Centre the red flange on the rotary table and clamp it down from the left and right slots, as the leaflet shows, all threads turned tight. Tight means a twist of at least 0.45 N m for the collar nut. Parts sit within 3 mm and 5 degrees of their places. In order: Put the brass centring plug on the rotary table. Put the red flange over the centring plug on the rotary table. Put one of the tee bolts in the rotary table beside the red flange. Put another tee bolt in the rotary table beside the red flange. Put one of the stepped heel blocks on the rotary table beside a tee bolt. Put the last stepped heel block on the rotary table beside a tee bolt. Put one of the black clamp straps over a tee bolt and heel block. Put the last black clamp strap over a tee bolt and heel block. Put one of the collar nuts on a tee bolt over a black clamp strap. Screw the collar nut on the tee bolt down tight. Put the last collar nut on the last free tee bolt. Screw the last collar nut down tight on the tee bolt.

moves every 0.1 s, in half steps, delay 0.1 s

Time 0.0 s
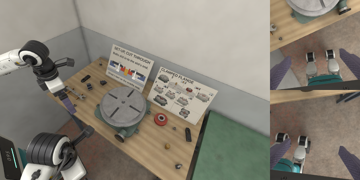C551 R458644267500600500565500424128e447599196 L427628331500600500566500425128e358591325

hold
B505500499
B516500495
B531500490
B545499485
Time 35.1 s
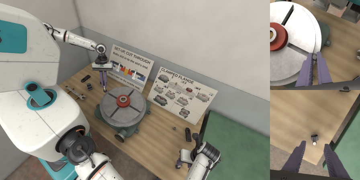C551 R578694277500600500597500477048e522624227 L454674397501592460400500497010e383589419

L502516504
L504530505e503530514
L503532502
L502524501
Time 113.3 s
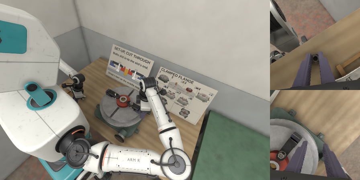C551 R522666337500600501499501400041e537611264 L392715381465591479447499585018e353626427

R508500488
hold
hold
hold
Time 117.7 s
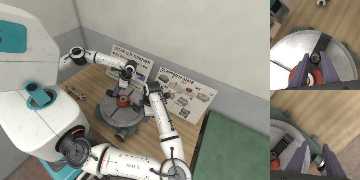C551 R525666332500600500503500400041e536612259 L474676385460591500498499600029e428610397

L504502500501498458500
L504500500501498446500
L506498499500492448500
L502498497502454468500
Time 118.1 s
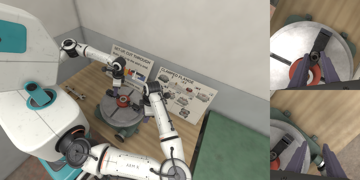C551 R524666332500600500503500400041e536612259 L475677385490599501496499600029e415605409

L499500497500412488500e475480510
L501502498501392498500
L501500498500386500500
L498502499500384500500
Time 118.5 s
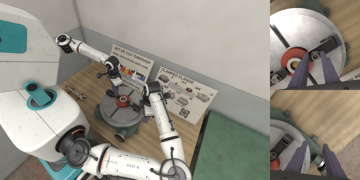C551 R525667332500600500503500400041e536612259 L476677384500600501437500578029e407601414

L497502501500384500500
L500500500500384500500
L500500500500386500500
L500502500500392500500
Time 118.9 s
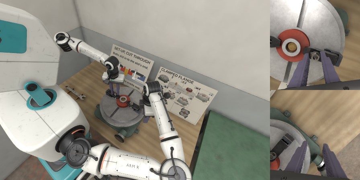C551 R525666332500600500503500400041e536612259 L476677384500600500400500502029e407598412

L500502500500404500471
L500500500500440500500
L500500500500478500500
hold
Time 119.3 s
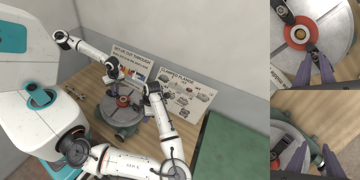C551 R525666332500600500503500400041e536612259 L476677385500600501415500448018e407594411

hold
hold
L500500500500550500500e502504501
L500500500500598500500
L500500500499614502500
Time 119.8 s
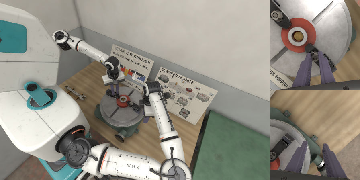C551 R525666332500600500503500400041e536612259 L476677384500600501405500470018e407595411

L500500500499616502500
L500500500500616500500
L500500500498616499500
L500500500498616499500
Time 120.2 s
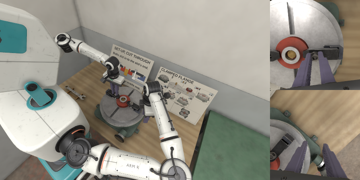C551 R525666332500600500503500400041e536612259 L475677384500600501415499553018e407600413

L500500500500616500500
L501500498500616500500
L503500499500616500500
L503500499498618499500e500512504
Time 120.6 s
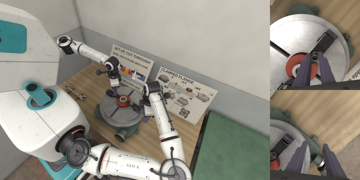C551 R525666332500600500503500400041e536612259 L475677384499600501486499599018e407604414

L501502498498618499500
L501502498500616500500
L501502498500616500500
L501502498497616501500
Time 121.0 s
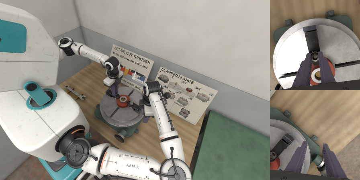C551 R525666332500600500503500400041e536612259 L475677384500600501567499574018e407607415

L501502498497618501500
L501502498498618499500
L501502498498616499500
L501502498500616500500
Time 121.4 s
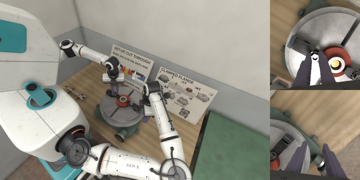C551 R525666332500600500503500400041e537612259 L475677385500600501600500496018e408610416

L501502498500616500500
L501502498497616501500e496504502
L501502498497618501500
L501502498500618500500
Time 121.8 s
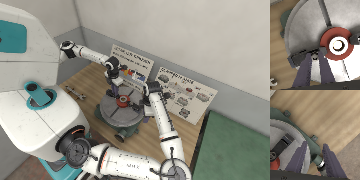C551 R525667332500600500503500400041e537612259 L475677385499600500562501421018e408612416

L501502498500608500511
L501502498498568499500
L501502498498526499500
hold
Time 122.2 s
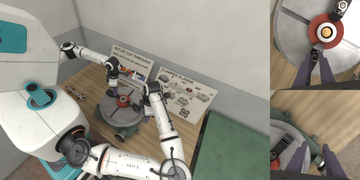C551 R525666332500600500503500400041e536612259 L476677385500600501503501400018e408614416

hold
hold
L499500502500490500500
L499498502500450500500
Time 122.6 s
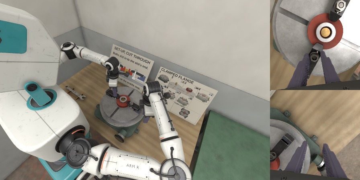C551 R525666332500600500503500400041e536612259 L476678384500600500503500400029e408614416

L500498500500408500500
L500500500500388500500
L500500500500384500500
L500500500500384500500
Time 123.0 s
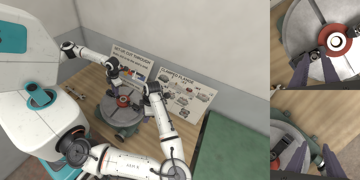C551 R525666332500600500503500400041e536612259 L476677384500600500565501424029e408613416

L500500500501384498500
L500500500501384498500e499482497
L500500500500384500500
L500500500498382499500
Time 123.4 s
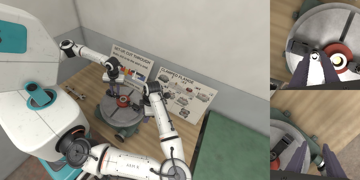C551 R525666332500600500503500400041e537612259 L476677384500600501600500500029e408611416

L500500500498382499500
L500498500500384500500
L500500500500384500500
L500500500501384498500
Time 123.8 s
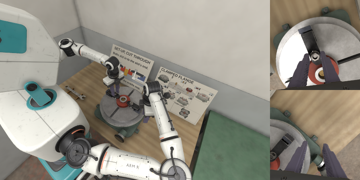C551 R525666332500600500503500400041e537612259 L476677384500600500564500577029e407608415

L500500500501384498500e498480496
L500500500500384500500
L500500500500384500500
L500500500500384500500
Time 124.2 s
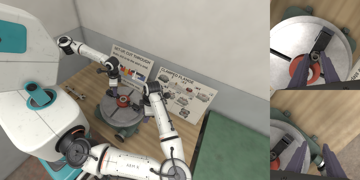C551 R525666332500600500503500400041e536612259 L476677385500600500482500598029e407605415

L500498500500384500500
L500500500500382500500
L501500498500384500500e498476492
L500500500501384498500
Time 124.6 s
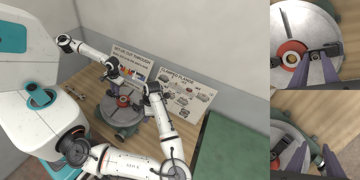C551 R525666332500600500503500400041e536612259 L476677384500600500413500549029e407601414

L500500500501384498500
L500500500500384500500
L500500500500392500471
L500498500500432500500
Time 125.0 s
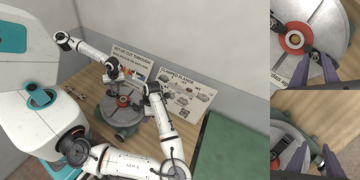C551 R525666332500600500503500400041e536612259 L476677384500600501406500466029e407596412

L498500499500474500500
L500500500
hold
hold
hold
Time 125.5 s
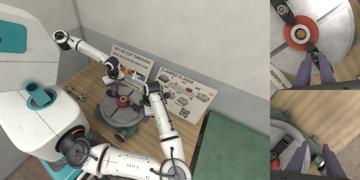C551 R525666332500600500503500400041e536612259 L476677384500600501415500447018e407595411

hold
L500502500500550500500
L500502500499598502500
L500502500499616502500
L500502500500616500500
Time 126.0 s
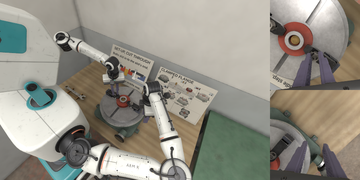C551 R525666332500600500503500400041e536612259 L476677384499600500400500491018e407597412

L500502500500616500500
L500502500500618500500e498514506
L502502501497618501500
L502502501498616499500
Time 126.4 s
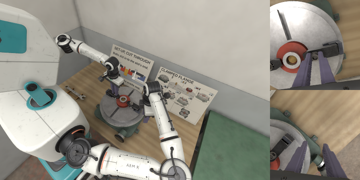C551 R525666332500600500503500400041e536612259 L475677384500600501429499571018e407601413

L502502501500616500500
L501502498500616500500
L503502499500616500500
L503502499498618499500
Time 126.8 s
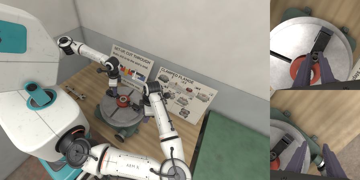C551 R525666332500600500503500400041e536612259 L475677385499600501508499600018e407605415

L501502498498618499500
L501502498498616499500
L501502498498616499500
L501502498500616500500e502508501
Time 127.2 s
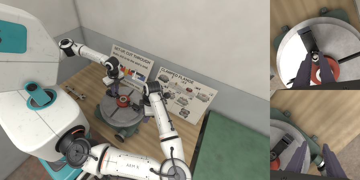C551 R525666332500600500503500400041e536612259 L475677385500600501581500558018e407609416

L501502498500618500500
L501502498499618502500
L501502498497616501500
L501502498497616501500
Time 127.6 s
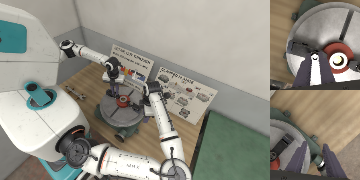C551 R525666332500600500503500400041e536612259 L475677385500600501597501475018e408611416

L499502497500616500500
L499502497500616500500
L501502498499618502500
L501502498499610502511
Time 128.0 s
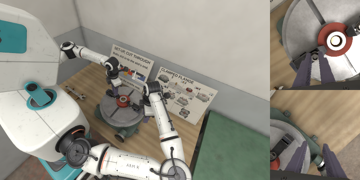C551 R525666332500600500503500400041e536612259 L476677385500600501543501410018e408613416

L499502497499568502500
L499502497498524499500
L499502497498504499500
hold
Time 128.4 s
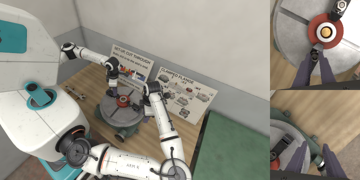C551 R525666332500600500503500400041e536612259 L476678384500600501502501400029e408615416

hold
L501500503500492500500
L501500503500450500500e498486499
L500500500500408500500
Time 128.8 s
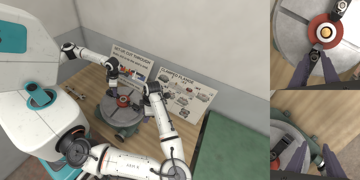C551 R525666332500600500503500400041e536612259 L476678384500600500509500400029e408615416

L500498500500388500500
L500500500500384500500
L500500500500382500500
L500500500500384500500
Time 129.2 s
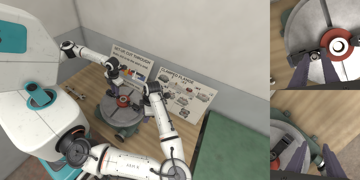C551 R525666332500600500503500400041e536612259 L476678384500600501580501440029e408612416

L500500500500384500500
L500500500501384498500
L500500500501384498500
L500500500500384500500
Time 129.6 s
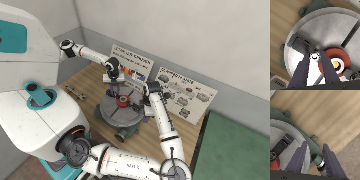C551 R525666332500600500503500400041e536612259 L476678384500600501598500522029e408610416

L500500500498382499500e497482498
L500500500499382497500
L500498500501384498500
L500500500500384500500
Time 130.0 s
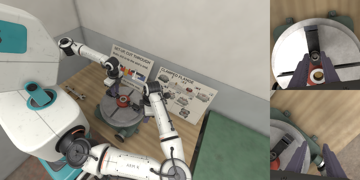C551 R525666332500600500503500400041e537612259 L476678384500600500545499589029e407607415

L500500500500384500500
L500500500500384500500
L500500500500384500500
L500500500500384500500
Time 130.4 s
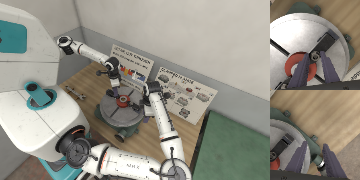C551 R525666332500600500503500400041e537612259 L476678384500600500461500592029e407604414

L500498500501384498500
L500500500500384500500e498474492
L500500500500384500500
L501500498500384500500
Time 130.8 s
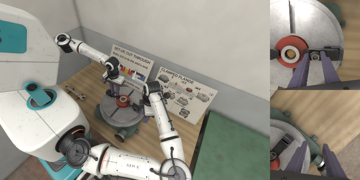C551 R525666332500600500503500400041e537612259 L476678385500600500404500530029e407600413

L498500499500384500500
L499500502500390500471
L500500500500432500500
L500500500500476500500
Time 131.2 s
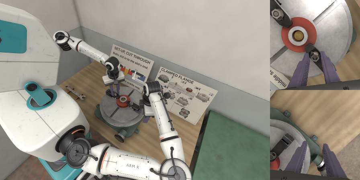C551 R525666332500600500503500400041e537612259 L476678385500600500413500451029e407596411

hold
hold
hold
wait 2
L500500500500548500500
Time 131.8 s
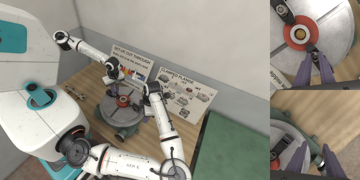C551 R525666332500600500503500400041e536612259 L476678384500600500415500448018e407595411

L500500500500596500500
L500500500500614500500
L500500500500616500500
L500500500500616500500
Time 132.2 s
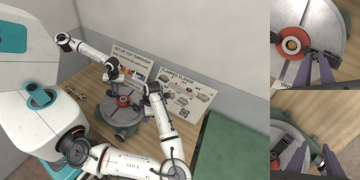C551 R525666332500600500503500400041e536612259 L475678384499600500401499512018e407599412

L503500499500616500500
L503500499498618499500
L503500499498618499500
L501500498498616499500
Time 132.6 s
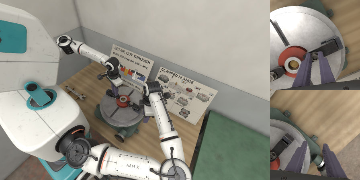C551 R525666332500600500503500400041e536612259 L475678385499600500446499584018e407603414

L501500498498616499500e497510505
L501500498498616499500
L501500498498616499500
L501500498500618500500
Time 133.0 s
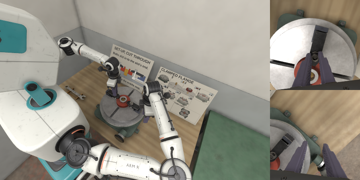C551 R525666332500600500503500400041e536612259 L475678385500600501529499596018e407606415

L501500498500618500500
L501500498498616499500
L501500498497616501500
L501500498497616501500
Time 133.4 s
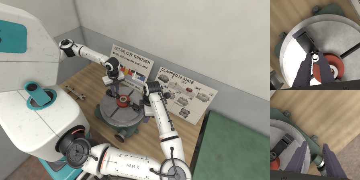C551 R525666332500600500503500400041e536612259 L475678385500600501592500539018e407610416

L501500498500616500500
L501500498500616500500
L501500498497618501500e503504499
L501500498497618501500
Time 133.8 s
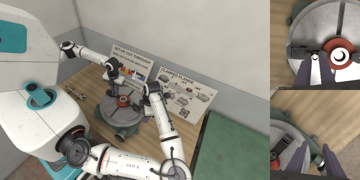C551 R525666332500600500503500400041e536612259 L476678385500600501589501455018e408612416

L501500498500616500500
L501500498500616500500
L501500498498608499511
L499500497498568499500
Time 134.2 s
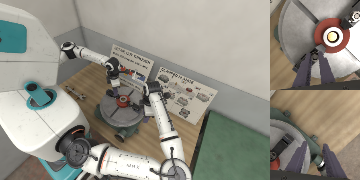C551 R525666332500600500503500400041e536612259 L476678385499600501523501403018e408614416

L501500498500526500500
hold
L500500500
hold
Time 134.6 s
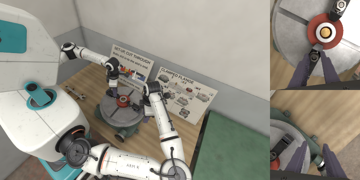C551 R525666332500600500503500400041e537612259 L476678384500600501502501400029e408615416

L499500502498492499500
L500500500500450500500
L500500500500408500500
L500500500500388500500
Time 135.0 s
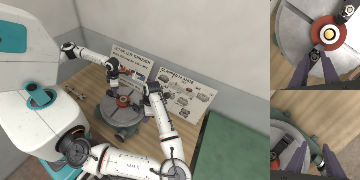C551 R525666332500600500503500400041e536612259 L476678384500600501527501404029e408614416

L500500500500384500500
L500500500500384500500e498488499
L500500500500384500500
L500500500501382498500
